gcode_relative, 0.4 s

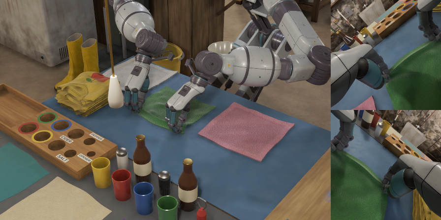R 836 246 822, 4 1 -100, 94 33 4, 0, tips 23 52 151, 29 72 154, 6 68 153. L 797 444 821, 3 0 -100, -100 -5 -3, 0, tips 22 -53 150, 29 -73 154, 6 -69 153. Base. Camera 1669 1528 1805, -50 -67 -55, -79 62 -3

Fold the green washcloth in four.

T1 G91 G1 X-5.6 Y-0.3 Z22.5 A0.7 B-2.9 C0.1 S0.0
T2 G91 G1 X-5.9 Y-1.4 Z22.8 A0.8 B-2.3 C0.5 S0.0
T2 M100 (index) 0.1 1.0 0.1
